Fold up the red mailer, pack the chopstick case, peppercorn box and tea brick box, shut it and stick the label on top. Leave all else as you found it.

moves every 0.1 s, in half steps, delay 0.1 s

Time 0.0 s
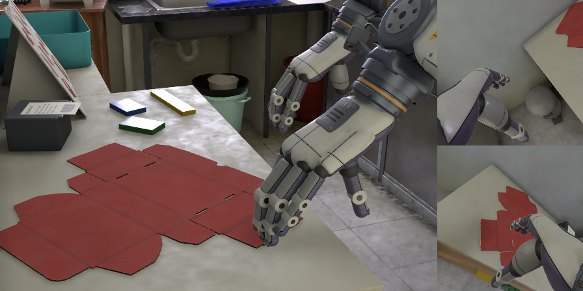C523 R537589486500600500405500469096t515488623i521606624m504606625r487607622l472604602e622569541 L525584400500600500595500531096t515512623i521394624m504394625r487393622l472396602e572541328

hold
R500496500 L500496500
R500482500e500482500 L500482500e500482500
R500466500e500464500 L500466500e500464500
R500450500e498452501 L500450500e500452500
R502444499e494452502 L500444500e500450500
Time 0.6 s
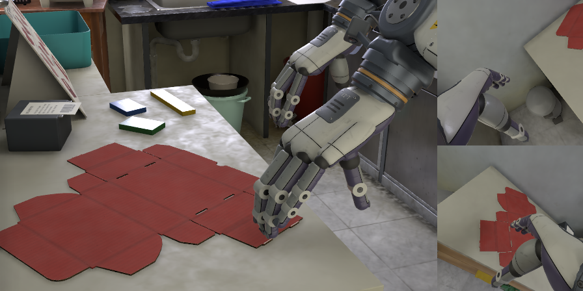C523 R537585486500600500405500469096t515488623i521606624m504606625r487607622l472604602e622565541 L524581400500600500595500531096t515512623i521394624m504394625r487393622l472396602e572538328

R500446500e496454501 L500446500e500452500
R500454500e498456501 L500454500e500454500
R500460500e502458499 L500460500e500460500
R500458500e502458499 L500458500e500458500
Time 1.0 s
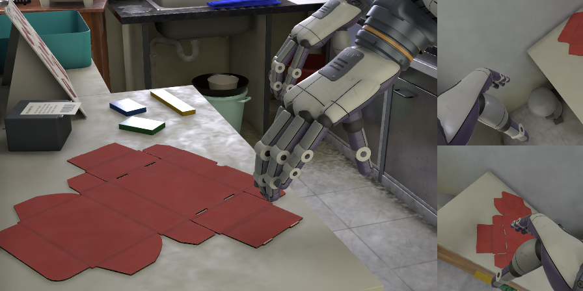C523 R537575486500600500405500469096t515488623i521606624m504606625r487607622l472604602e621556541 L525570400500600500595500531096t515512623i521394624m504394625r487393622l472396602e572528328

R500460500e502456499 L500460500e500458500
R500468500e506458498 L500468500e500460500
R500484500e506474498 L500484500
hold
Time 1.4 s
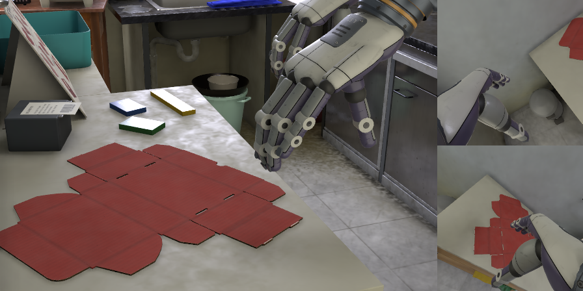C523 R537567486500600500405500469096t515488623i521606624m504606625r487607622l472604602e621547541 L525562400500600500595500531096t515512623i521394624m504394625r487393622l472396602e572520328

hold
hold
hold
hold
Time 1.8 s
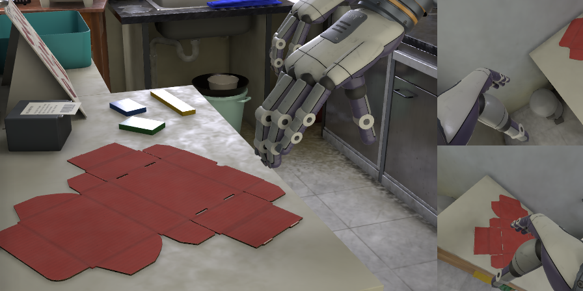C523 R537566486500600500405500469096t515488623i521606624m504606625r487607622l472604602e622546541 L524562400500600500595500531096t515512623i521394624m504394625r487393622l472396602e572519328

R482518462500496500500 L499524479499526496500
R461536425499490498500 L495548457498552494500
R453544409501490497500 L491558446497560492500
R456538416502490499500e387438516 L490554450500556494500
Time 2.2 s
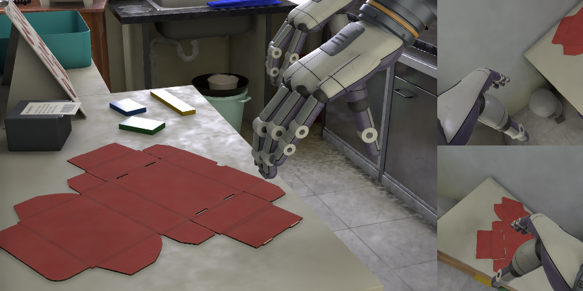C523 R534570479500600500406500466096t515488623i521606624m504606625r487607622l472604602e614544543 L525566397502600499599498515096t515512623i521394624m504394625r487393622l472396602e575520321

R464536426502492499500 L495548457500550494500
R472534436499492498500e413490485 L499544462500548494500
R476532436499492498500e441562456 L497544463499548496500
R478536425499490498500e453598436 L495548459498550494500
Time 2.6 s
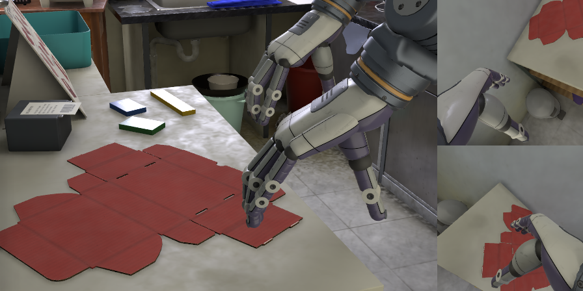C523 R527577463502600502408503460096t515488623i521606624m504606625r487607622l472604602e592535543 L523576388506600496597493478096t515512623i521394624m504394625r487393622l472396602e583523310

R481540409500488500500e452600422 L493556452500558494500
R488544398500486500500 L492560445499564492500
R500544391501484497500 L494564443499568492500
R511544391501484497500 L494552455500556494500
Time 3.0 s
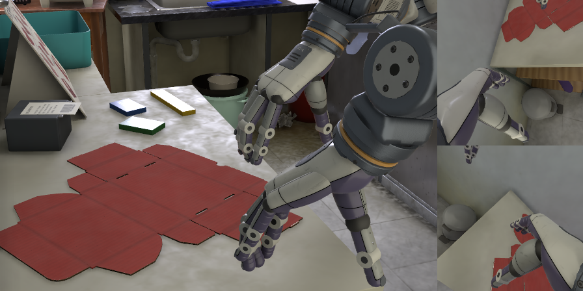C523 R524584449503600502411503454096t515488623i521606624m504606625r487607622l472604602e583554528 L522586380508599493584489448096t515512623i521394624m504394625r487393622l472396602e588524304

R520544392501484497500 L497530475499532498500
R524544393501484497500
R529542393501484497500
R525534412500486500500
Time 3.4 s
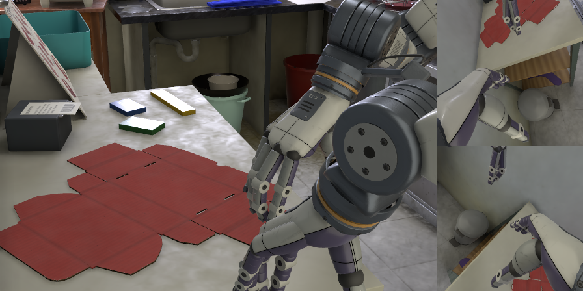C523 R526593427505600504417506445096t515488623i521606624m504606625r487607622l472604602e576567510 L522594372509599489563486424096t515512623i521394624m504394625r487393622l472396602e590526303

R514518450500492500500
hold
R500500500
hold
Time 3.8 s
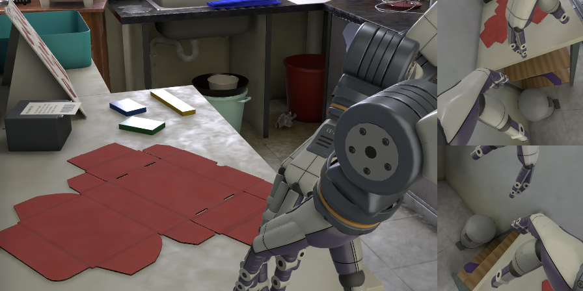C523 R530599413505600505421507439096t515488623i521606624m504606625r487607622l472604602e575572501 L522594372508599489563486424096t515512623i521394624m504394625r487393622l472396602e590526303

hold
B500497501
B500491502
B500483503
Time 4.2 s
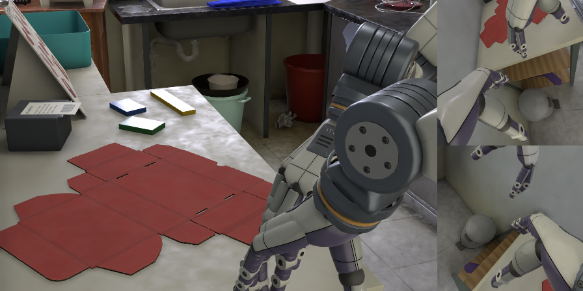C523 R530599413505600505421507439096t515488623i521606624m504606625r487607622l472604602e575572501 L522594372508599489564486424096t515512623i521394624m504394625r487393622l472396602e590526303

B500475503
B500468504
B500462506
B500455508
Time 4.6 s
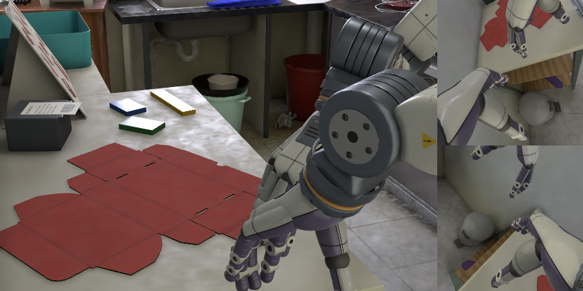C523 R527599421505600505422507438096t515488623i521606624m504606625r487607622l472604602e571572510 L519594381508599489564486425096t515512623i521394624m504394625r487393622l472396602e588526312

B499449508
B498445509
B499441509
B499437510
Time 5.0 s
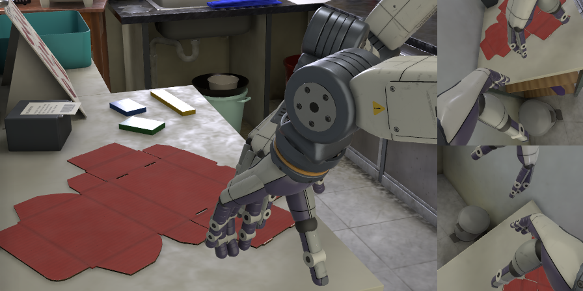C523 R521599439505600505424507436096t515488623i521606624m504606625r487607622l472604602e562572528 L514594398509599490566486426096t515512623i521394624m504394625r487393622l472396602e584526331

B497434511
B496431511
B496430511
B496428512
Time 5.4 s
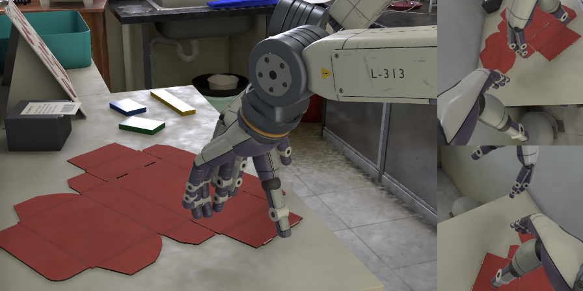C523 R512599462505600505426507433096t515488623i521606624m504606625r487607622l472604602e551572553 L506594421509599490569486428096t515512623i521394624m504394625r487393622l472396602e579526357

L498500501 B495429512
B494430511
B493431511
B493433511
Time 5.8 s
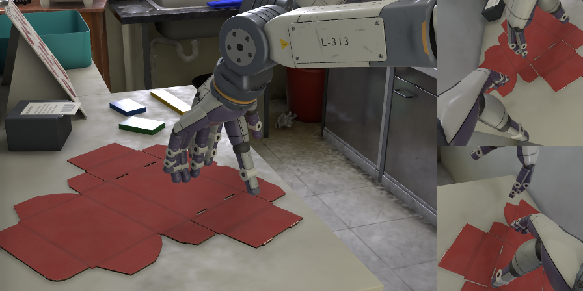C523 R503599488505600505428507431096t515488623i521606624m504606625r487607622l472604602e538572580 L498594447510599490571486431096t515512623i521394624m504394625r487393622l472396602e573526385

B494436510
B493439509
B492444509
B493450508
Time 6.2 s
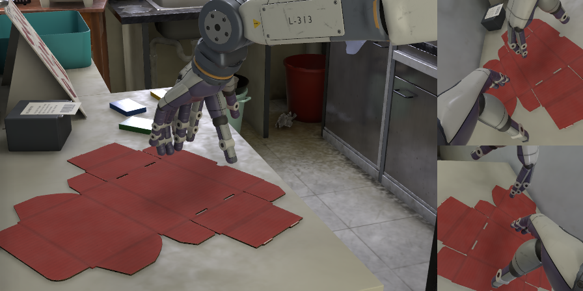C523 R495599512505600505430507429096t515488623i521606624m504606625r487607622l472604602e527572604 L491594470510599490573486433096t515512623i521394624m504394625r487393622l472396602e568526410

B494456507
B495462506
B496468506
B496475504
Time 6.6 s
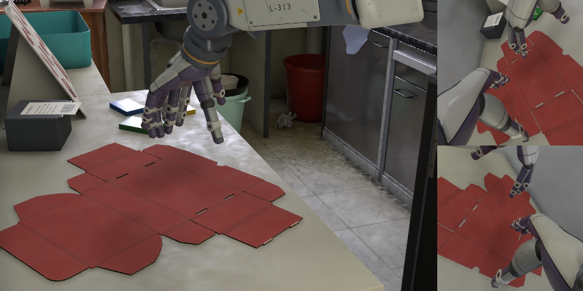C523 R489599528505600505432507427096t515488623i521606624m504606625r487607622l472604602e519572622 L487594487510599490575486435096t515512623i521394624m504394625r487393622l472396602e565526429

B497482503
B498489502
hold
hold
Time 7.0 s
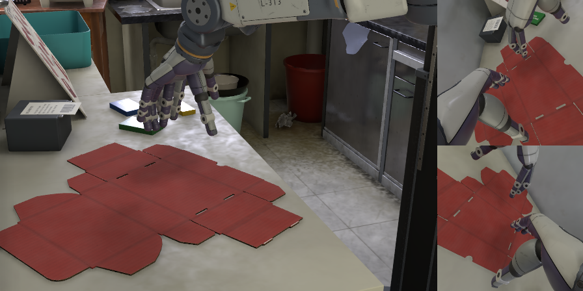C523 R487599535505600505433507426096t515488623i521606624m504606625r487607622l472604602e516572629 L485594494510599491575486436096t515512623i521394624m504394625r487393622l472396602e563526436

hold
Rm500498500
Ri498500500m500481499r500489501l500498501
Ri496500500m500456485r500458494l502476507
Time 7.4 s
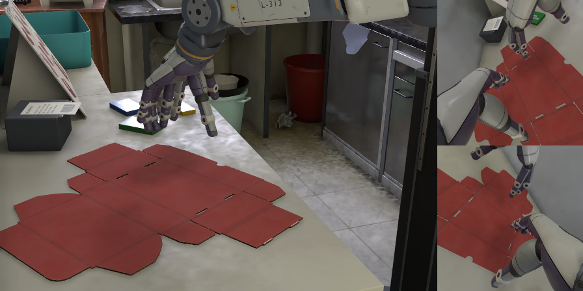C523 R487599535505600506433507426096t515488623i521606624m504606625r487607622l472604602e516572629 L485594493510599491575486436096t515512623i521394624m504394625r487393622l472396602e563526436

Ri495500500m502444462r502436467l506446496
Rm502458456r503448447l507438468
Ri498500500m502481468r502477454l504461454
Rr501497475l502488462
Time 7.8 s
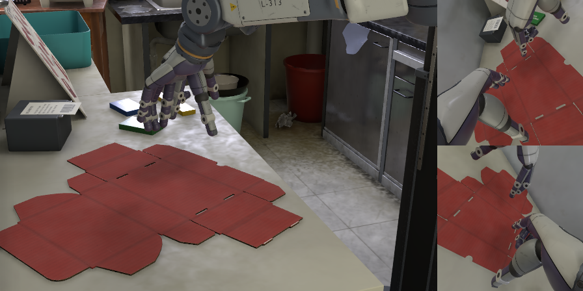C523 R487599535505600505433507426074t515488623i516605624m505548592r489543592l477551599e516572629 L485594494510599491575486436096t515512623i521394624m504394625r487393622l472396602e563526436

Rm500499493r500500493
Rt500501500i500499500m500500495r500500497
R500518500502500499500t500505501i500496501l500500498 L490516497
R500544500503500497500t500505501r500500499 L477540489
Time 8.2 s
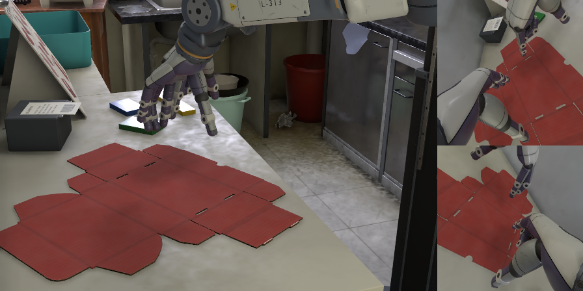C523 R487599535505600505433507426072t515488623i516605624m506543577r490540567l479539561e516572629 L485594494510599491575486436096t515512623i521394624m504394625r487393622l472396602e563526436

R501566502504500494500t500506502i500493502 L465560485
R501572502505500496500t500509502i500489502m500500498r500500498l501500498 L460566485
R501572502505498496500t500504501i500495501m501500500r500500499l501500499 L460566485500498500500
R500570500503498497500t500507501i500494501m500500498r500500498l501500498 L462566484
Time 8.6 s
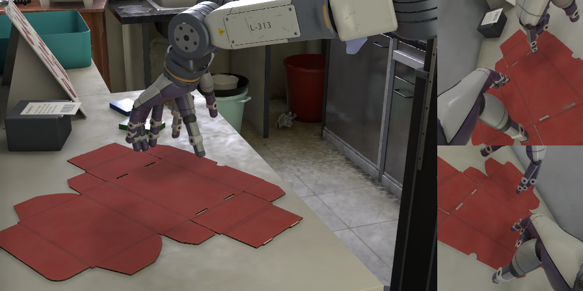C523 R487610535507599508433511427060t515495625i516597626m506544574r490540566l478539560e519574629 L479604491511599491575486436096t515512623i521394624m504394625r487393622l472396602e560531441

R500552500503500497500t500510501i500492501m500500497r500500497l500500497 L462564484
R502528499t499497499i499504499m500500501r500500501l500500501 L463564486
R500506500500500500500 L471550490
Rr500500502l500500502 L485526495
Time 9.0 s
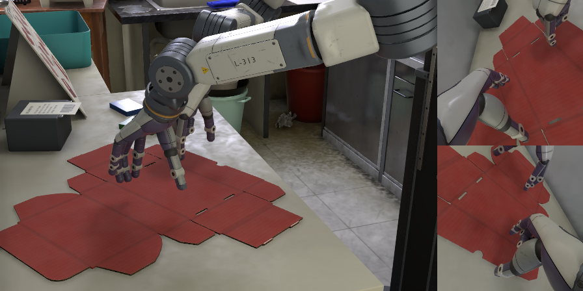C523 R487620535509599511434514427048t515504626i516589627m506544572r490540563l479539557e521575628 L471617488511599491576486436096t515512623i521394624m504394625r487393622l472396602e556539450

Rt500496499r500500501l500500501
hold
hold
R500514500 L500512500
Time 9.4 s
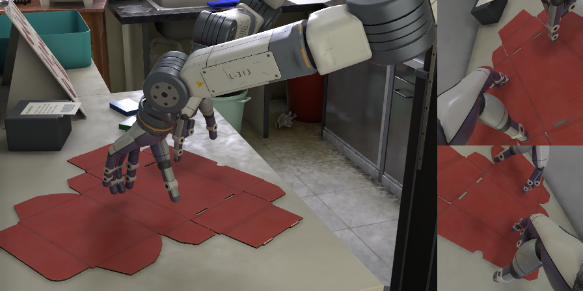C523 R487620536509599510434514426060t515495624i515598626m506544574r490540566l479539560e521575628 L470620487511599491576486436096t515512623i521394624m504394625r487393622l472396602e554541452

R499528503 L498526501e496508512
R501536504 L499534503e495512517
R501532502 L501532502e495514517
R506522500500502500500 L503522501
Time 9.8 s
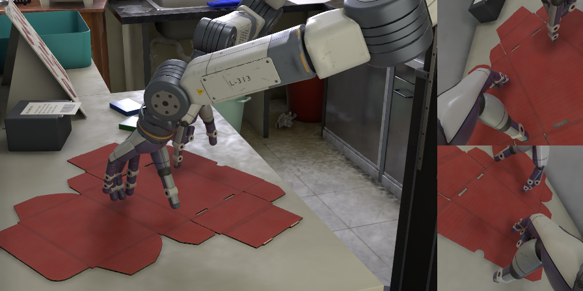C523 R487625536509599510434514426061t515495624i515598625m506544574r490540566l479539560e522576629 L469624487511599491576486436096t515512623i521394624m504394625r487393622l472396602e554542454

R509512497500504500500 L506512498500504500500
R521510492501508497500i501501500 L509510495499508498500
R530510484501512497500 L512510493499512496500
R545508479503516497500i503499501 L519510493499518496500
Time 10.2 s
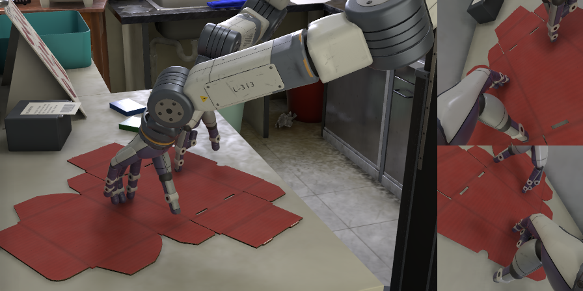C523 R488626536508599509432512428061t515495624i513598625m506544574r490540566l479539560e524577628 L470626487509599491575488435096t515512623i521394624m503393625r487393622l472396602e554544455

R557508477503518497500i504497501 L525510493499522496500m503502501
R562506473503522497500i505495502 L529510491499524496500m503504502
R564506470503524497500i504494502 L529508491498526494500m503505502
R561506469503522497500i504493502 L527508492498526494500m503506502
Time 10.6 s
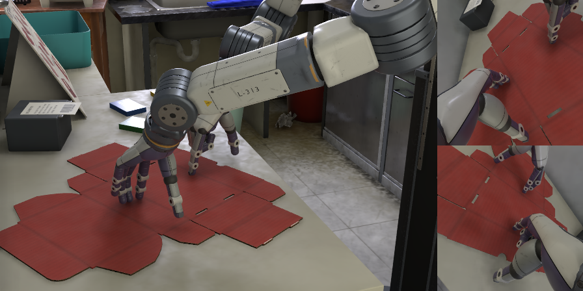C523 R498626531509599507423512438063t515495624i514603624m506544574r490540566l479539560e532582624 L473626486507599490566488426096t515512623i521394624m503390624r487393622l472396602e556545453

R559506470503520497500i503492502 L527510492498524494500m503507502
R550508475503518497500i502492502 L525510493499520496500m503508502
R542508480502516495500i502492502 L521510494499516496500
R526508488 L516510496496510495500m502507502
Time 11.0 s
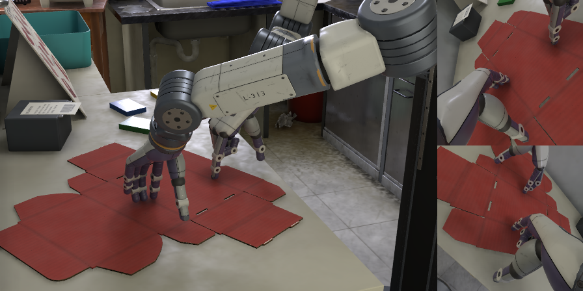C523 R509626525510599506414512450062t515495624i516601625m506544574r490540566l479539560e541586616 L477626485505599490554488417096t515512623i521394624m504392625r487393622l472396602e558545451

Ri501491502
R504508500503500497500
Ri501491501
Lm501503501
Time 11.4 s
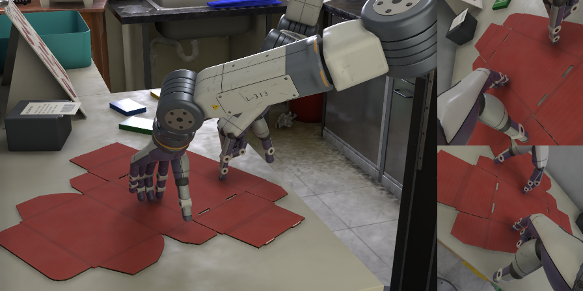C523 R512626524511599505412512454062t515495624i516600625m506544574r490540566l479539560e543587614 L478626485505599489550488414096t515512623i521394624m505395626r487393622l472396602e559545451

R503502501t500509499i499487498e492500501 Lm501502501
R503492503t500512494i499485491e489500500
R503482501501500497500t500512492i499485486
R502476499500500500500t501512485i501492485 Lm501502501
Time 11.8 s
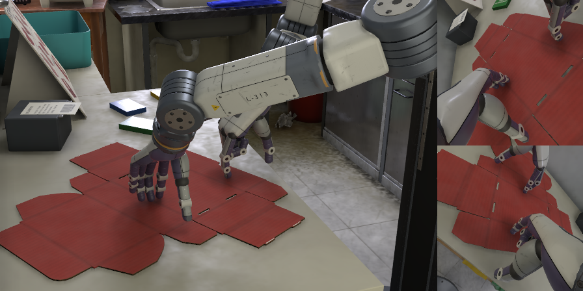C523 R512626524511599506412513454047t515503623i515587623m506544574r490540566l479539560e542587614 L478626485505599489550488414096t515512623i521394624m505395626r487393622l472396602e559545451

R504482499498500505500t500506491i500497493 Lm500501501
R507492502495500510500t500505492i500499496
R513502501493500515500t500502498i500498500
R515508501490500519500t500505498i500495499m500500498r500500498l500500498 Lm500501501
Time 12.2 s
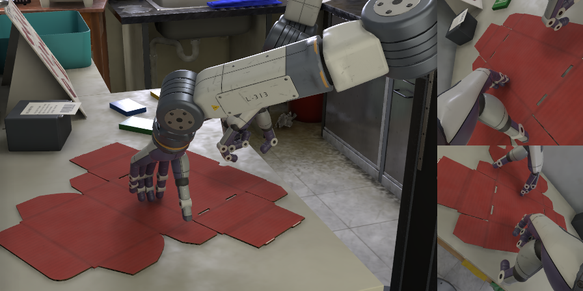C523 R513622524508600504412509453033t515514610i516579609m506544574r490540566l479539560e543587615 L478626485505599489550488414096t515512623i521394624m504395626r487393622l472396602e559545451

R517510500490500519500t500501500i500499499m499500500r500501500l501500500 L503510497
R516512503490500519500t500502500i500498499m500500499r500500499l500500499 Lm501500501
R516512503490500519500t501499498i500503499m500500501r500500501l500500501
R516512503491500521500
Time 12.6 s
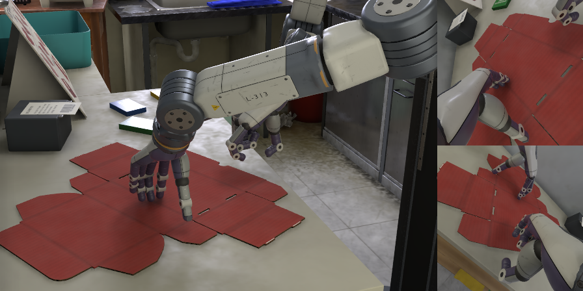C523 R516624524495600498412495453028t515517609i516576608m506544574r490540565l479539559e548587620 L479626485505599489550488414096t515512623i521394624m504395626r487393622l472396602e559545451

R513510501491500516500t500499498
hold
Lm500500501
Lm499500500
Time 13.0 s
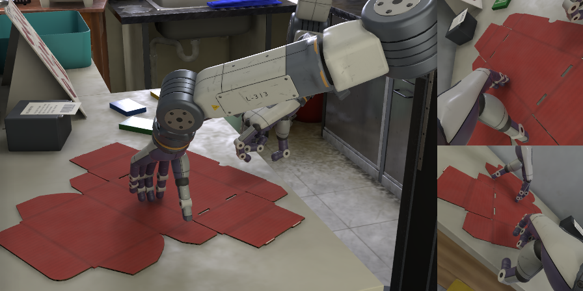C523 R518625524485598492413483454030t516516607i516579607m506544574r490540566l478539560e552587624 L479626485505599489550488414096t515512623i521394624m504394626r487393622l472396602e559545451

Lm500499500
hold
R499500498
R477498508502498499500 L502502499
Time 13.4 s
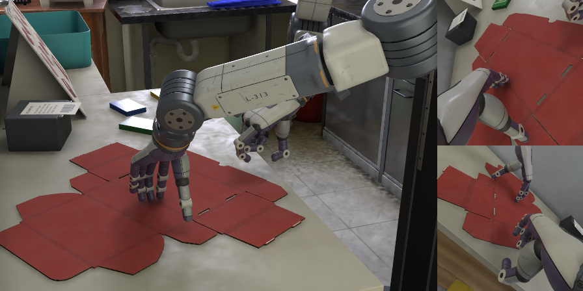C523 R518626524485598492413483454030t516516607i516579607m506544574r490540566l478539560e551587624 L479626485506599489550488414096t515512623i521394624m504394625r487393622l472396602e559545451

R439496525503494497500e449484523 L502488499
R405492537504490492500 L501476497
R396490543505490490500 L498468494
R397488545505490492500 L499474485500494500500e502480482
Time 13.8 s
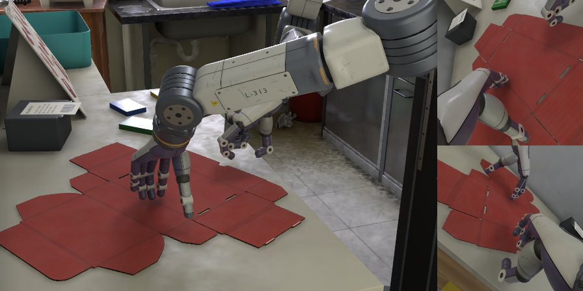C523 R508625528487599493414486451030t516516607i516579607m506544574r490540566l478539560e543584627 L479623484507599488550487414096t515512623i521394624m504393626r487393622l472396602e559544450

R399488544505490492500 L498482473500488500500
R396490541505490492500 L496492461500484500500
R396492541505490492500 L497500456500482500500
R396492536505490492500 L495504453500480500500
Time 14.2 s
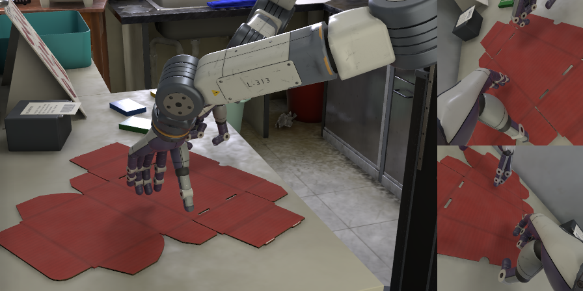C523 R488623537494600496417493444030t516516607i516579607m506544574r490540566l478539560e528577634 L479619480507599488555486418096t515512623i521394624m504393626r487393622l472396602e560541446

R402494530505490492500 L495504453500480500500
R403500519505490492500 L495502453500480500500
R405504510505488492500 L497502452500480500500
R406508499506488493500e441470468 L497504452500480500500
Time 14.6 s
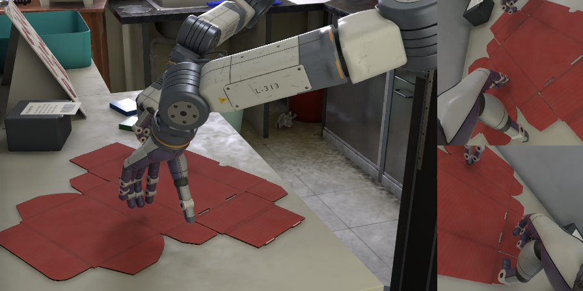C523 R468622543500600500421500438030t516516607i516579607m506544574r490540566l478539560e516569636 L478620470509599490566486426096t515512623i521394624m504393626r487393622l472396602e563541444

R407510492506488493500 L495504453500482500500
R410512488506488493500 L495502463500486500500
R412514486506488493500 L499500479500492500500
R413516483506488493500
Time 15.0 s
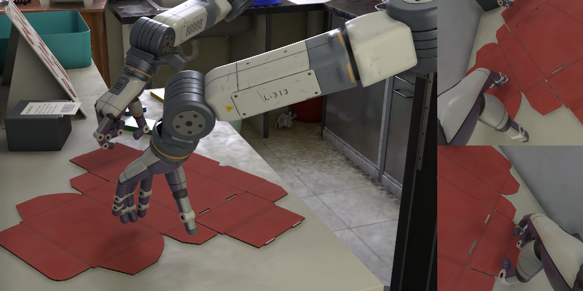C523 R449624542505600505427507432030t516516607i516579607m506544574r490540566l478539560e505563627 L477621461510599491575486435096t515512623i521394624m504393626r487393622l472396602e564541443

R411514484506488493500 L500500500
R429510488505492496500
R463506492504496499500
R491502499
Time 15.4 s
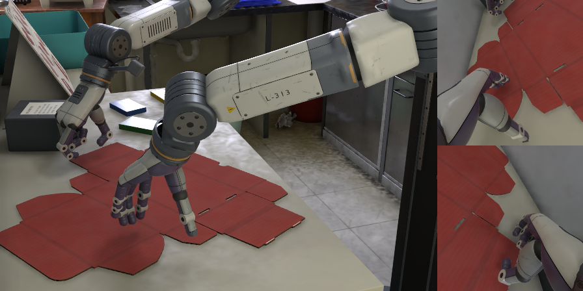C523 R434626539509599509433513427030t516516607i516579607m506544574r490540566l478539560e496559613 L477620461510599491576486436096t515512623i521394624m504393626r487393622l472396602e565540442

hold
hold
hold
hold
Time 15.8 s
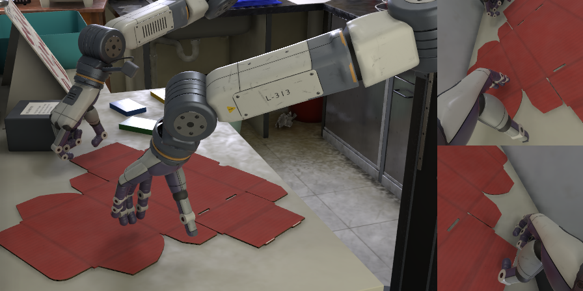C523 R431626538509599511433514427030t516516607i516579607m506544574r490540566l478539560e496559611 L477620461510599491576486436096t515512623i521394624m504393626r487393622l472396602e564540442

R500512500 L500512500
R501522502 L500524500
R501528502499500498500 L500530500
R500526500 L498528501
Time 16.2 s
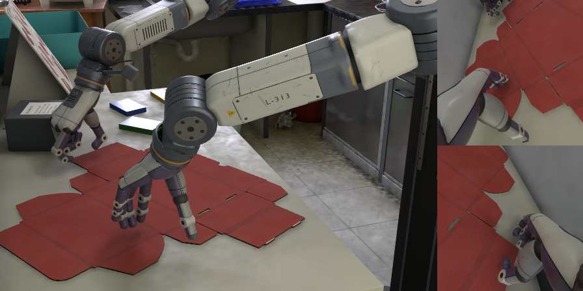C523 R431629538509599511433514427030t516516607i516579607m506544574r490540566l478539560e496559611 L477623461511599491576486436096t515512623i521394624m504393626r487393622l472396602e564542443

R507518506 L501520502
R513508512
R521504516500504500500
R526504514500510500500 L502508499499500496500m500499500
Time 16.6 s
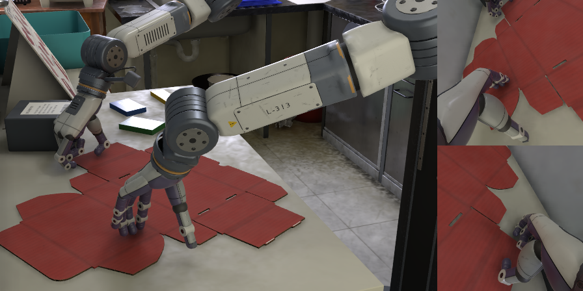C523 R433632539509599510433514427030t516516607i516578607m506544574r490540566l478539560e497561611 L477626461509599492576488436096t515512623i521394624m504394625r487393622l472396602e564544445

R535504515500514500500i500500501
R543504518502516499500 Lm499499500
R549504518502518499500 L501508497
R551504517501520497500i500499501
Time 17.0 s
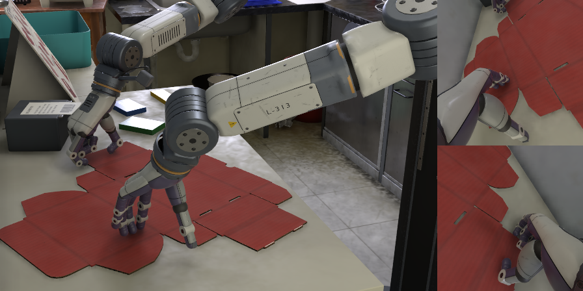C523 R439632542510599509427513432031t516516607i516579607m506544574r490540566l478539560e501563618 L477626461510599492576488436096t515512623i521394624m505393625r487393622l472396602e564544445

R552504515501520497500
R552506513501520497500i500498501
R553506510502520499500 Lm499502501
R552506508502518499500e524512523
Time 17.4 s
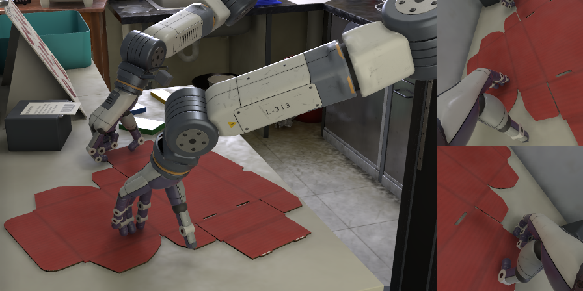C523 R448632545511599508420513442031t516516607i516579608m506544574r490540566l478539560e507566625 L477626461510599492576488436096t515512623i521394624m504392625r487393622l472396602e564544445

R545506507501516497500
R536506504501514497500 Lm499503501
R522506502
hold
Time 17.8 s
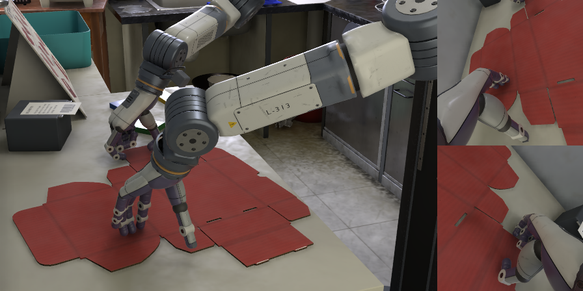C523 R457632547512599506413513452030t516516607i516578608m506544574r490540566l478539560e511568629 L477626461509599492576488436096t515512623i521394624m504392625r487393622l472396602e564544445

hold
hold
R495502498 L500494496m498503502
R493492494 L501482497e500480487
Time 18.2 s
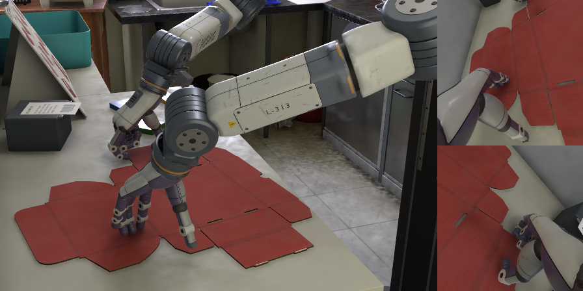C523 R459632547512599506412513454030t516516607i516578608m506544574r490540566l478539560e511569629 L477626461509599492576488436096t515512623i521394624m504393625r487393622l472396602e564544445

R504466492500500500500 L500472500m500502501
R521444488497500503500i500501499 L501470508499502498500m501499499
R557456481495500508500i500501499 L502478523500508500500
R590484471494498513500 L501488536500512500500
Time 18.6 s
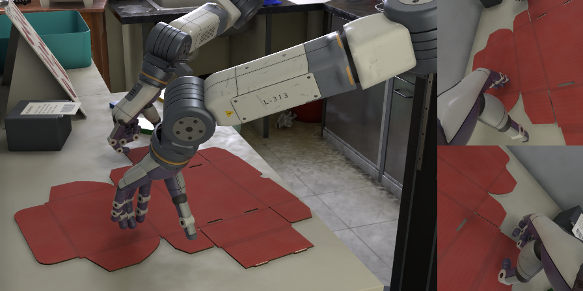C523 R460626545511599506412513454030t516516607i516577608m506544574r490540566l478539560e511568630 L477621461511599491575486436096t515512623i521394624m503395626r487393622l472396602e564540443

R609502466495498515500 L500496545500516500500
R611506461493498515500 L499500549500518500500
R609506462492498514500 L500502551500520500500
R612506463492498514500e559532493 L500502551500518500500
